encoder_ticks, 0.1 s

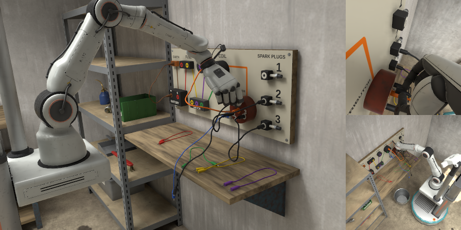R joints -2 28 87 -54 65 105, 758 -73 992, 35 14 -93, -6 -98 -17, 1, tips 25 50 154, 26 81 156, 9 65 89, -15 62 79, -32 60 72. Torso joints 512. Base. Camera -118 -1049 1315, 49 83 -26, 85 -52 -7
2027,2372,3038,1437,2784,3238,1,25,50,154,26,81,156,9,65,89,-15,62,79,-32,60,72,512,0,0,2048

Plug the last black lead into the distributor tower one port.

2027,2376,3030,1438,2788,3233,0,27,60,150,28,69,150,9,64,88,-14,62,79,-31,60,72,512,0,0,2048
